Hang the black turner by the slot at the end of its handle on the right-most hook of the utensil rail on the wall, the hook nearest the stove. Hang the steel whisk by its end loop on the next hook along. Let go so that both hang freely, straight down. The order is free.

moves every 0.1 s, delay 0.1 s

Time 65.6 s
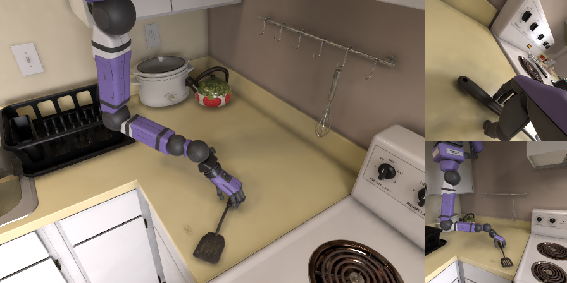C538 R512712430499600498594500466046t515517622i521577623m504578623r488577620l472579607e409646470

R503499499500503500500t500505500i500495500m500494500r500493499l500494500
Rt500504500i500496500m500494500r500493500l500495500
Rt500505500i500496500m500495500r500494500l500495500
Rt500505500i500495500m500494500r500495500l500493500
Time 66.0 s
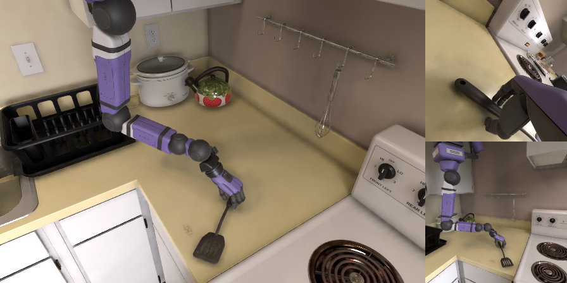C538 R513712430499600498593500463033t515523622i521571623m504571623r488568619l472571608e409647469

Rt500505500i500495500m500494500r500494500
Rt500505500i500495500m500494500r500494500l500494500
Rt500505500i500495500m500494500r500494500l500495500
Rt500501499i500495499m500494499r500499499
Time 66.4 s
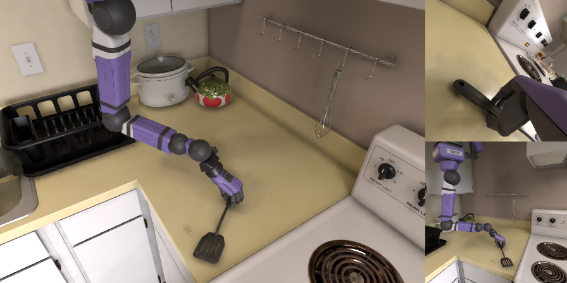C538 R513712430499600498593500463021t515528623i521565623m504564623r488562620l472564608e409647469

Rt500501499i500495499m500500499r500500499l501496500
Rt501514496m500497498r500497499
Rt502526491i500492498m501495498
Rt503532486i500486496m501491497r501496499l500499500
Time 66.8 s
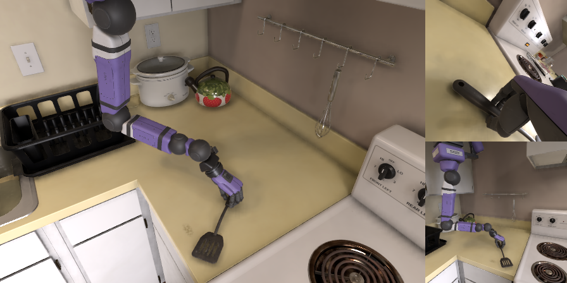C538 R513712430499600498593500463019t515528622i521562623m504562623r487561619l473559608e409647469

Rt503530487i499485496r501494498
Rt503528488i499484495m500490496
hold
hold
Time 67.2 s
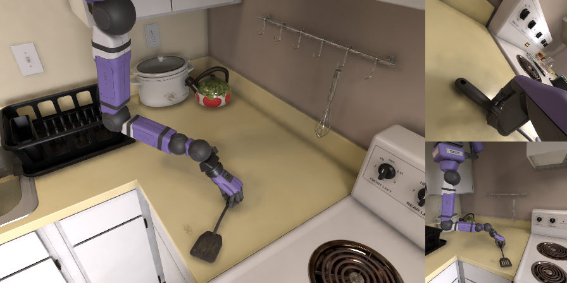C538 R513712430499600498593500463017t516530622i521563623m504562623r488560620l472558608e409647469

R500499500
R500496500
R500490500
R502484500499499500500
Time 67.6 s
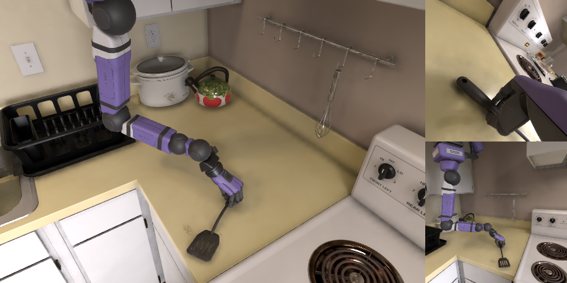C538 R513711430499600498593500463017t517530622i521563623m503561623r488559619l472558608e409647469

R506477499497497499500t500528487
R512470499494495497500
R520465499490492495500
R527462500487490494500
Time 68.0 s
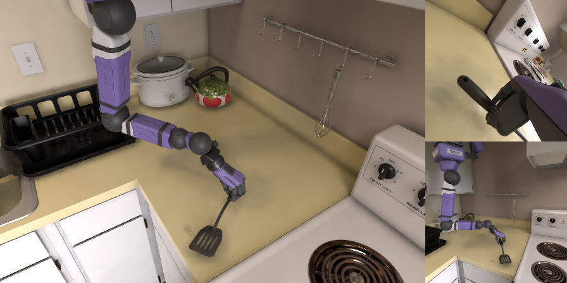C538 R515702430502600494594497467016t517531622i521563623m503561623r488559619l472558608e409647468

R535459499483488493500
R539459500481487492500
R542459501480487491500t499527488i500483495
R543459502480489492500
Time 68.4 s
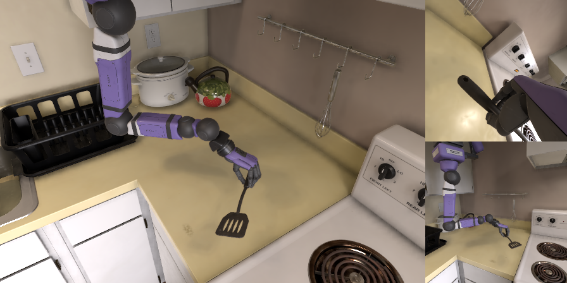C538 R530685429514595473597481486016t517531622i521563623m503561623r488559619l472558608e414648464

R544458503482492493500
R545458504484494494500
R546460505486496496500
R547461507489498497500
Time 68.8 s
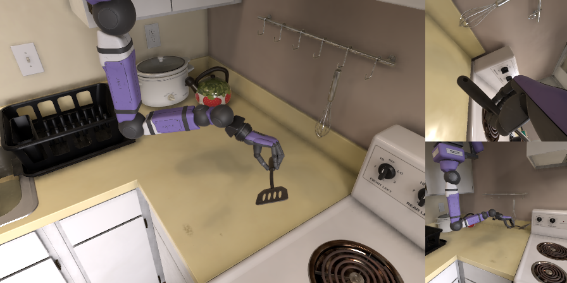C538 R548667429528583452595470504016t517531622i522563623m503561623r488559619l472558608e427649461

R549461509494500499500
R549462510498502501500
R551462511504504502500t498527488
R550463513509506503500
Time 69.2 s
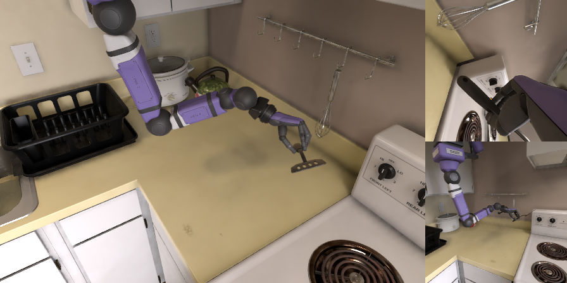C538 R569651432530577444595469508016t517531622i522563623m503561623r488559619l472558608e452646463

R549460513514507503500
R547457513518507503500
R543454510522507503500
R539450509524508502500
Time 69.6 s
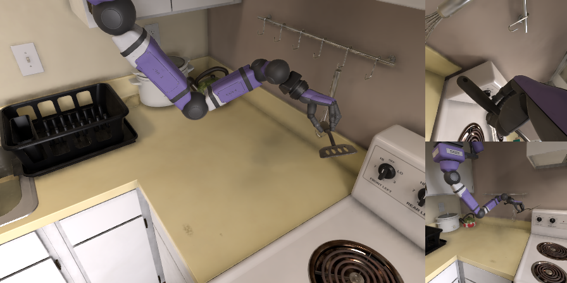C538 R589635438522588457596473493017t517531622i522563623m503561623r488559619l472558608e484631467

R533448508525508502500
R528449507524507501500
R522454503521506500500t497527488m501491496
R516463502517505500500
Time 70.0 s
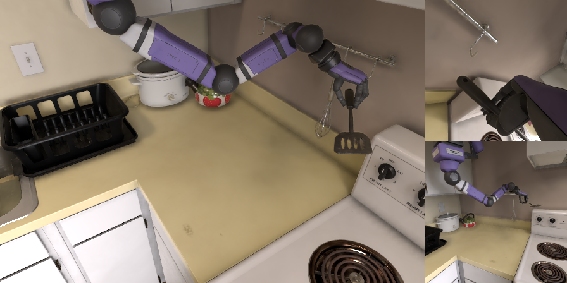C538 R602614443516598489595481474017t516531622i522563623m503561623r488559619l472558608e507607467

R510474501512504501500
R506483501507503501500
R503492501503501500500
R501497500
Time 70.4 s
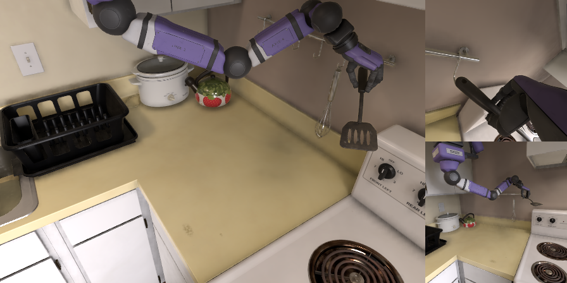C538 R607602444515599507593488466017t515530622i522562623m504561623r488560620l472558608e515593464

Rt499527489r501493498
hold
hold
R502500501498500501500
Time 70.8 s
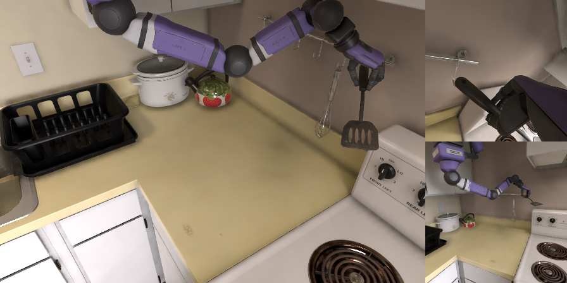C538 R607601444516598507593488465017t515530622i522562623m504561623r488560620l472558608e515593464

R505499502496500503500
R508497505494500504500
R511497506492499506500
R511499506492499506500
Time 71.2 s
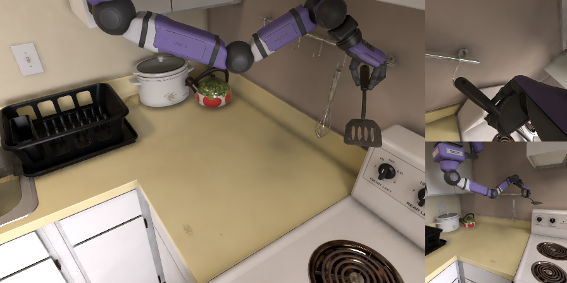C538 R609601445512599503593489466017t515530622i522562623m504561623r488560620l472558608e516589465

R510499504493500505500
R506501503496500503500
R503501502498500501500
hold
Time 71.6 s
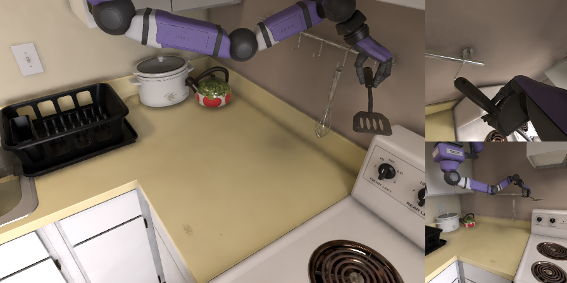C538 R613601447505600494594493468017t515530622i522562623m504561623r488560620l472558608e518582469

Rt500528489m501491497r500492497
hold
hold
R500502501
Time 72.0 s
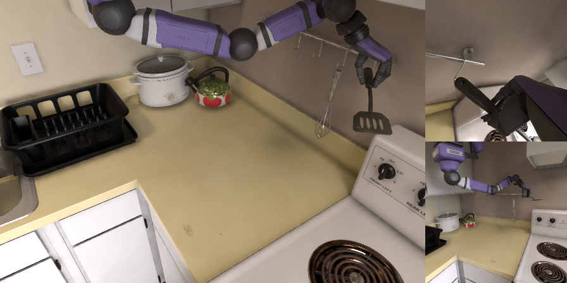C538 R613601447505600493594493468017t515529622i522562623m505561623r487559620l472558608e518582469

R501504501
R501507501
R500509500
R500511500
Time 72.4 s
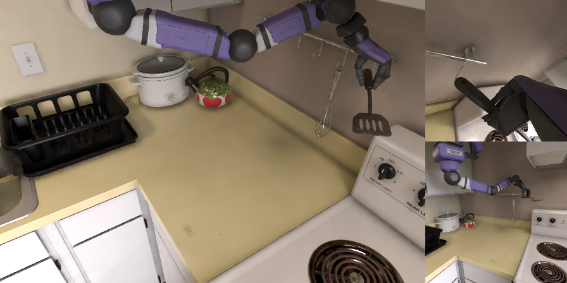C538 R613603447505600493594493468017t515529623i522561622m505561623r487559620l472558608e518583469

R500510500
R500506500
hold
Rt501529488m500492497
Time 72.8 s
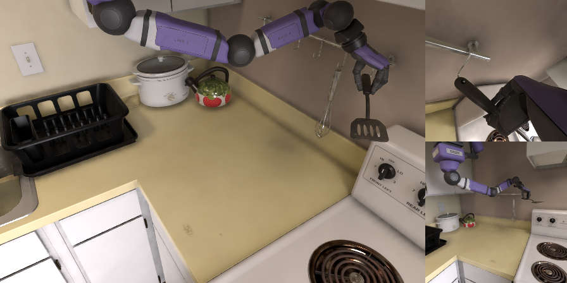C538 R613607447505600493594493468017t515529623i522561622m505561623r487559620l472558608e517587469

hold
hold
R499502500501501499500
R497504500503503497500
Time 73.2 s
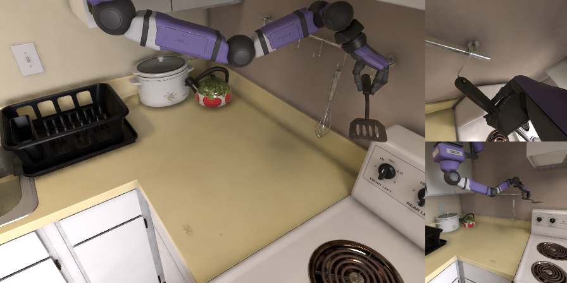C538 R613607447505600493594493468017t515529623i522562622m504561623r487559620l472558608e517587469

R494508501506507494500
R493511502509509491500
R492514503511509490500
R493515502511509488500
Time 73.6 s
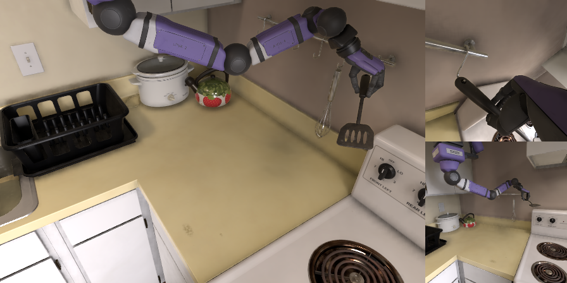C538 R611610448513599501590488459017t516529623i522562622m504561623r487559620l472558608e513595468

R495515503512509487500
R496516503512508487500
R497515504513507487500
R498516505513507487500r502492497
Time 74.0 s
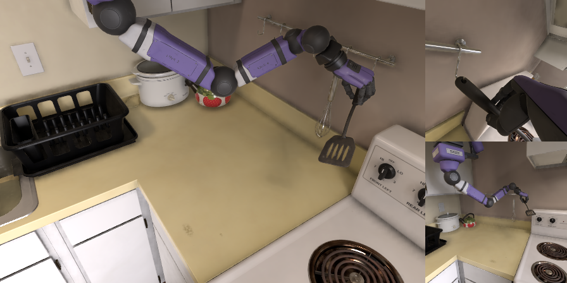C538 R610616450532594515582481446017t516529623i522561622m504561623r487559620l472558608e503613466

R499515506514507487500
R501514507514506487500
R502515507514505487500
R503515508515505487500
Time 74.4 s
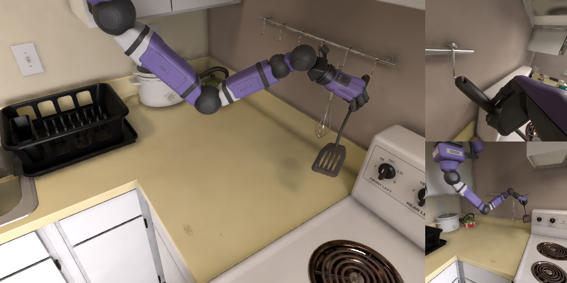C538 R610622453550582528572479434017t516529623i522561622m504561623r488559620l472558608e490626461

R503514508515505487500
R505513508515504488500
R506513509515504488500
R507512509515503488500
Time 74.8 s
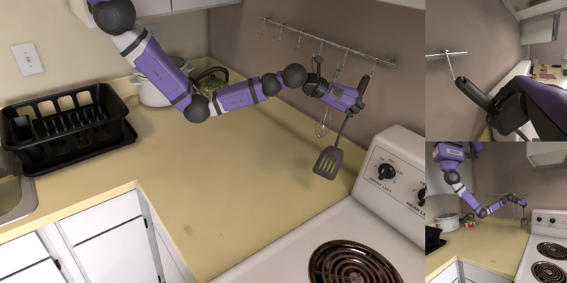C538 R612627457566564541564481426017t516529623i522561622m504561623r488559620l472558608e482633460

R507511511515503488500
R508510510515503488500
R509509512516502488500
R510508511515501488500
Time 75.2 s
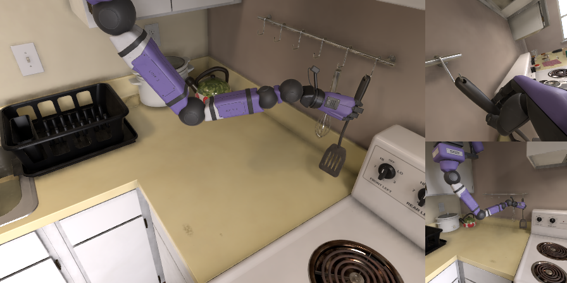C538 R616631462577541549558488420017t516529623i522561622m504561623r488559619l472558608e478635460

R510507511514501488500
R509505510513501489500
R507504507511500492500
R504502505507500495500
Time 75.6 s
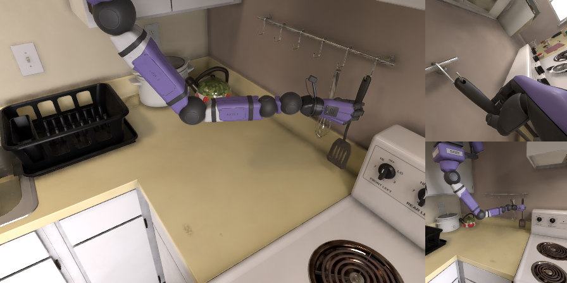C538 R620633467582516554556495417017t516529623i522561622m504561623r488559619l472558608e479635462

R502501502503500497500
hold
hold
hold
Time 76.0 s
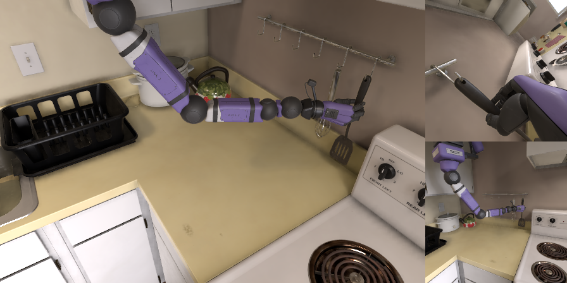C538 R621634468583508555556498417017t516529623i522561622m504560623r488559619l472558608e479634462

Rt500522492i499489497m500494497r500495498
Rt500508498i499496499m500498499r500498499
Rt500499500i500501500m500501500r500501500l500501500
Rt500498500i500502500m500502500r500502500l500503500
Rt500497499i501503500m500504500r500504500l500505500
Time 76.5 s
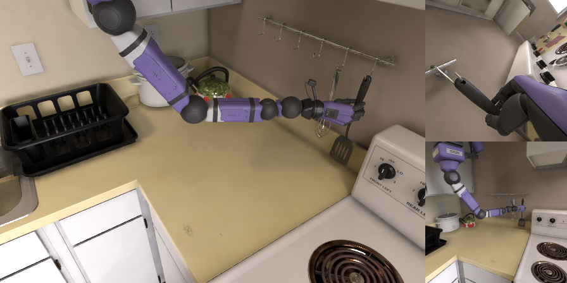C538 R621634468583508555556498417019t516527623i521562623m504561623r488559619l472558608e479634462

Rt500497499i501504500m500504500r500504500l500505500
Rt500491499i500512500m500513500r500512500l500514500
Rt499492500i499512501m500513500
Ri499508500r500510500l501509499
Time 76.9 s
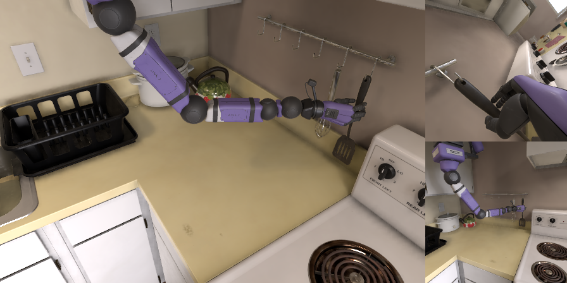C538 R621634468583508555556498417031t516523622i522569623m504568623r488566620l472566608e479634462

Rt499498500r500507500l500507499
hold
hold
hold
